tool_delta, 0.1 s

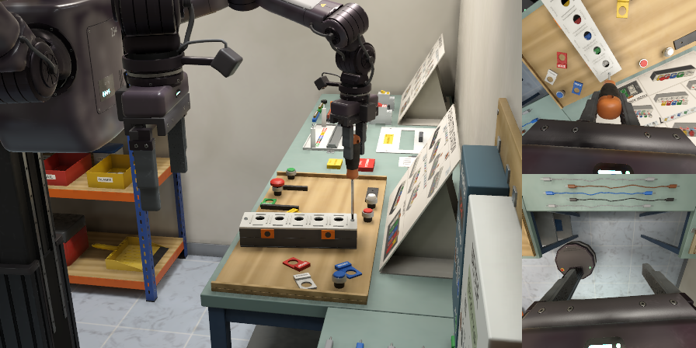R -126 284 742, 0 100 0, -14 0 -99, 110. L 186 481 1391, -1 100 0, 71 1 71, 31. Base. Camera 711, -1 35 94, 100 4 0

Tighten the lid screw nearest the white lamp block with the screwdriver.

R500500500 L500500505500499502491 B500500500
